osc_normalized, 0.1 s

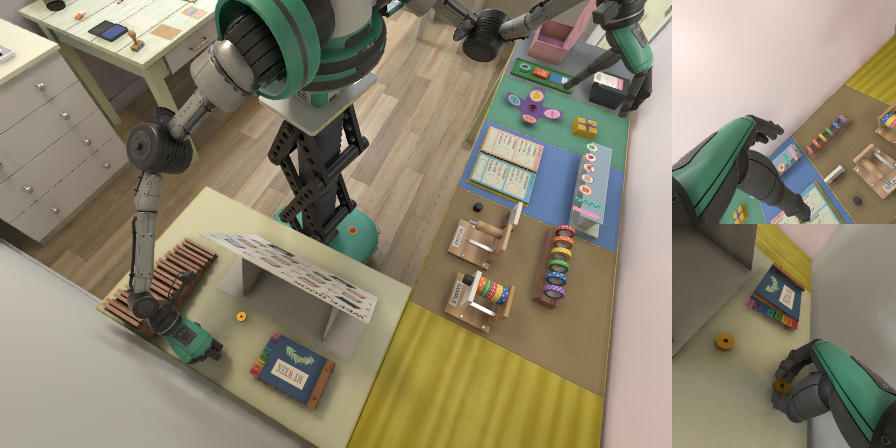R 139 -643 816, 5 0 -100, 100 6 5, 17, tips 16 33 123, 23 64 125, 6 66 125, -10 40 60, -21 40 55. L 540 203 1295, 0 0 -100, -100 0 0, 96, tips 15 12 123, 21 -106 124, 4 -106 125, -13 -107 122, -28 -104 102. Base. Camera 452 -592 1739, -27 42 -87, 78 62 5

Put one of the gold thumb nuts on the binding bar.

[0.000, 0.000, 0.000, 0.000, 0.000, 0.000, 0.94, 0.000, 0.000, 0.000, 0.000, 0.000, 0.000, 0.000, 0.000, 0.000, 0.001, 0.005, -0.010, 0.001, -0.001, -0.007, 0.000, 0.000, 0.000, 0.000, 0.000, 0.000, -1.00, 0.000, 0.000, 0.000, 0.000, 0.000, 0.000, 0.000, 0.000, 0.000, 0.000, 0.000, 0.000, 0.000, 0.000, 0.000, 0.000, 0.000, 0.000]
